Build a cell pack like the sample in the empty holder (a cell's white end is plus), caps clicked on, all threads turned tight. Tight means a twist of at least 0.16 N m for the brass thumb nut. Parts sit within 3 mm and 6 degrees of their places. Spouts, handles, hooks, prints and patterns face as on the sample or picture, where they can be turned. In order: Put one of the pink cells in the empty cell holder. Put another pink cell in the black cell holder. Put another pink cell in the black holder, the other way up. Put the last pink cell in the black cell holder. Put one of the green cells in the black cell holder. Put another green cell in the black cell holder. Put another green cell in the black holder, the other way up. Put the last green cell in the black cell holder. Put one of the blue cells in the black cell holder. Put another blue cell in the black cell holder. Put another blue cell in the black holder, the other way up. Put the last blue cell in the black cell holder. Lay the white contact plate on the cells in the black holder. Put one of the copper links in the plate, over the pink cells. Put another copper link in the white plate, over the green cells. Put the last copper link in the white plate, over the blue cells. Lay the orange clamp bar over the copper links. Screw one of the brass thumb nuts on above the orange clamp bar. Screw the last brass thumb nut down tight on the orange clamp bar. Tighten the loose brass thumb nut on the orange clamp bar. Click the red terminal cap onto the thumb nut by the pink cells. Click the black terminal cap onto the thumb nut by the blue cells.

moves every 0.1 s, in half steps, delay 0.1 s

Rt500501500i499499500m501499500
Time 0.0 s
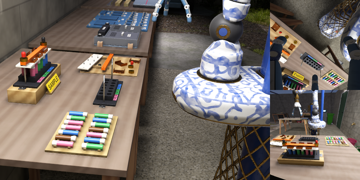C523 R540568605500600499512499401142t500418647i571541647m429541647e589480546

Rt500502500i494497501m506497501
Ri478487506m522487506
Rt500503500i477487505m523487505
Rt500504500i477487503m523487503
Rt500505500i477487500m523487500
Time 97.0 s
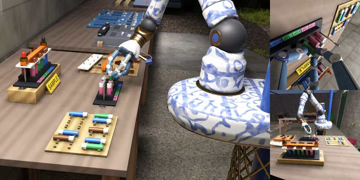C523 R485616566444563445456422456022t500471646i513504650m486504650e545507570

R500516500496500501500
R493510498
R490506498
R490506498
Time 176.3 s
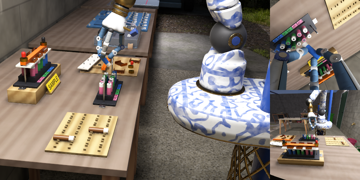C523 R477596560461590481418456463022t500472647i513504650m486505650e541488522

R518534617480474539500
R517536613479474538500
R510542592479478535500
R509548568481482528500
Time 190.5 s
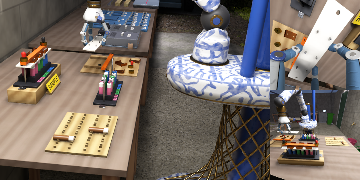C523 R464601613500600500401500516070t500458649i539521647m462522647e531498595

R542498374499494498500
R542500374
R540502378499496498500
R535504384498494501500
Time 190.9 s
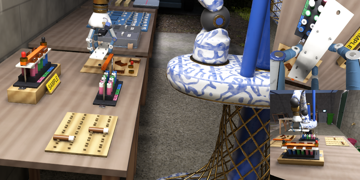C523 R472602586500600501401500513070t500458649i539521647m462522647e539492585

R531510405
R524516429499496498500
R513518456
R505516478
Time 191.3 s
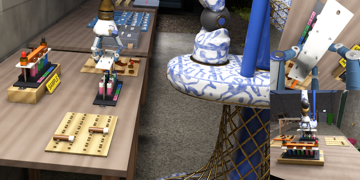C523 R478605570500600501400500510070t500458649i539521647m462522647e541492579

R502510493
hold
hold
hold
R502506499499500498500
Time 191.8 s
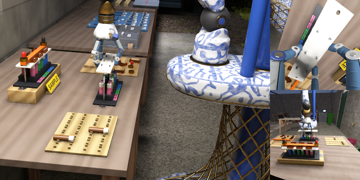C523 R478606569500600500400500510070t500458649i539521647m462522647e540492579

R503514497499500496500
R500512497501500494500
R499508498501500494500
R500506500
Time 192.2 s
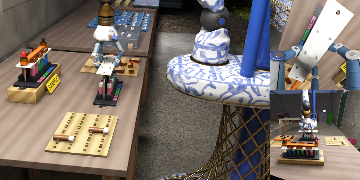C523 R478608569503600500401503510070t500458649i539521647m462522647e538494578

R501504502
R503504500
R504504499
R502506499
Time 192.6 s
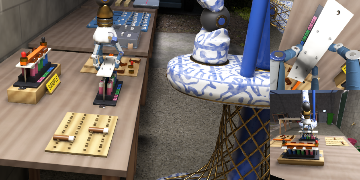C523 R479610569504600500401504510070t500458649i539521647m462521647e537494578

R500506500
hold
hold
R500500500
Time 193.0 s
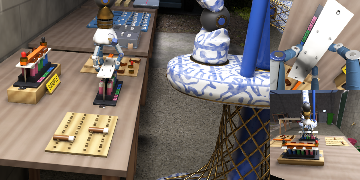C523 R479611568504600500401504510070t500458649i539521647m462521647e536495578

hold
R500500500
R500508500
R501518502502502499500
R500524500
R500524500
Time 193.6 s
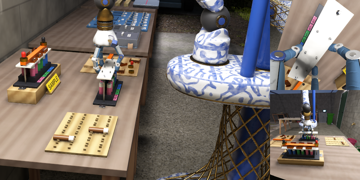C523 R479614569505600501401505511070t500458649i539521647m462521647e534496577

R502524499
R500522500
R500518500
R500514500
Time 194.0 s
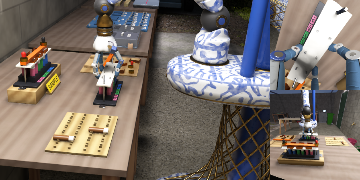C523 R479618568505600501401505511070t500458649i538521647m462521646e532498577

hold
R500502500
hold
hold
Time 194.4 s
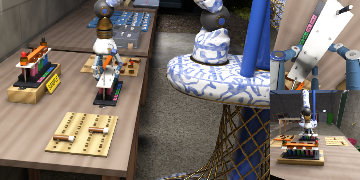C523 R479620568505600500401505511070t500458649i538521647m463521646e531499577

hold
Rt500507499i499500500m500501500
Rt500499500i499500500m500500501
Ri501500500m499500500
Rt500498500i501499500m499499500
R501498502t500498500i502500500m498500500
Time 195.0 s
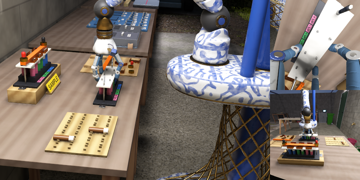C523 R479620568505600500401505511073t500456649i539522647m462523647e531499577

R501494502t500497500i503501500m497501500
R501480502t500490498i508504500m492504499
R501464502t500489498i511507500m489506500
R502442509t500493498i507505500m492505500
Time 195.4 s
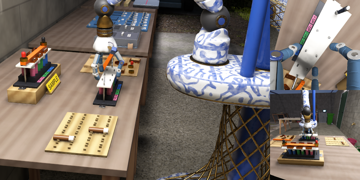C523 R479616569505600500401505511090t500447648i546526647m455526647e533497577

R505428522500502500500t500498499i502502500m497502500
R512432550500504500500i498499500m501499500
R519448577501504502500t500501500
R525470604501504502500
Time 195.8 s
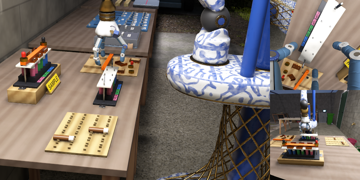C523 R481602579503600501401503513094t500445647i548527647m452528647e543490583

R529490621500504500500
R529502628500504500500
R530508625500504500500
R530518620500504500500
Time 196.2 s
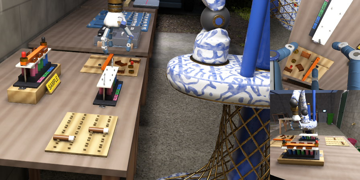C523 R486602602503600500401503515093t500446647i547527647m452527647e547488590

R529528618501504502500
R528534617503504500500
R528534617503504500500
R528536614501504502500
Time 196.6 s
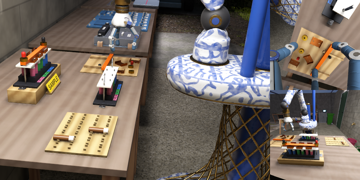C523 R493609631502600500402502518093t500446647i547527647m452527647e543491601

R528536614501504502500
R528536614501504502500
R526538608503504500500
R523542592503504500500
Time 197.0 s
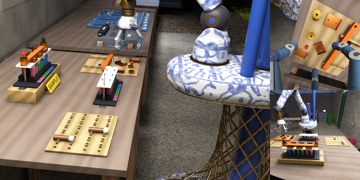C523 R499617655501600499402501521093t500446647i547527647m452527647e539497615

R518542573e478534546
R512536550501502502500e482528532
R507528531
R504516515
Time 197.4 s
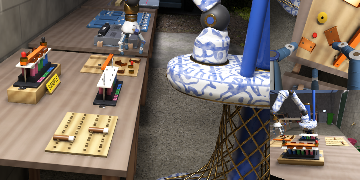C523 R501625667500600499403500523093t500446647i547527647m452527647e535503623

R501506504
hold
hold
Rt500492500i492496500m508495500
Ri493496501m507496501
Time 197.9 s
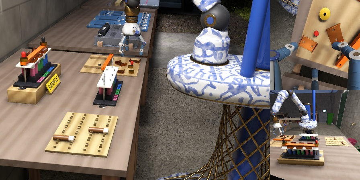C523 R501626667500600500403500523093t500446647i547527647m452527647e535503624

Rt500493500
Rt500496500i495497501m505497501
Rt500497500i495497501m505497501
Ri494497501m506497501
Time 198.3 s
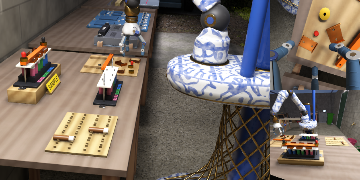C523 R501626667500600500403500523087t500437647i539522648m461522648e535503623

Ri494497500m506497500
Ri494496500m506497500
Ri494496500m506496500
Ri494496500m506497500
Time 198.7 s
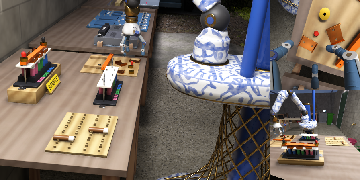C523 R501626667500600500403500523077t500435647i532518649m467519649e535503623

Ri494497500m506497500
Ri494497499m506497499
R500502500i494496499m506496499
R502510499i494496499m506496499
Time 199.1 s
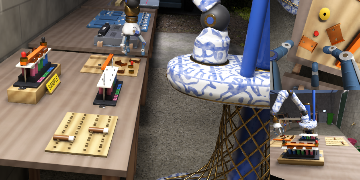C523 R501626667500600500403500523066t500435647i525514648m474515648e535504624

R502520499i494497499m506497499
R500526500i494497499m506497499
R500528500
R500522500
